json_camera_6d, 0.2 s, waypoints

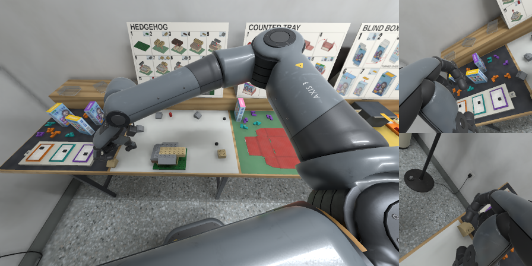R -272 70 460, 5 61 79, -93 32 -19, 25, tips 17 18 108, 27 75 109, 6 43 74, -13 40 66. L -459 -10 252, 1 63 78, 26 75 -61, 22, tips 18 -20 107, 26 -73 109, 6 -44 75, -13 -40 67. Head -14 51. Camera 493, 0 -63 -77
{"right": {"position": [-0.272, 0.070, 0.460], "rotation": [0.371, 0.721, -0.585, -0.927, 0.325, -0.188], "gripper": 0.025, "thumb": [0.017, 0.018, 0.108], "index": [0.027, 0.075, 0.109], "middle": [0.006, 0.043, 0.074], "ring": [-0.013, 0.040, 0.066]}, "left": {"position": [-0.459, -0.010, 0.252], "rotation": [0.965, -0.208, 0.157, 0.261, 0.751, -0.607], "gripper": 0.022, "thumb": [0.018, -0.020, 0.107], "index": [0.026, -0.073, 0.109], "middle": [0.006, -0.044, 0.075], "ring": [-0.013, -0.040, 0.067]}, "head": [-0.246, 0.884]}

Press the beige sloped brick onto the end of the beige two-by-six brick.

{"right": {"position": [-0.300, 0.073, 0.466], "rotation": [0.066, 0.773, -0.631, -0.997, 0.072, -0.016], "gripper": 0.025, "thumb": [0.017, 0.018, 0.108], "index": [0.026, 0.075, 0.109], "middle": [0.006, 0.043, 0.075], "ring": [-0.013, 0.040, 0.066]}, "left": {"position": [-0.459, -0.010, 0.252], "rotation": [0.965, -0.208, 0.157, 0.260, 0.751, -0.607], "gripper": 0.022, "thumb": [0.018, -0.020, 0.107], "index": [0.026, -0.072, 0.109], "middle": [0.006, -0.044, 0.074], "ring": [-0.013, -0.040, 0.067]}, "head": [-0.246, 0.884]}
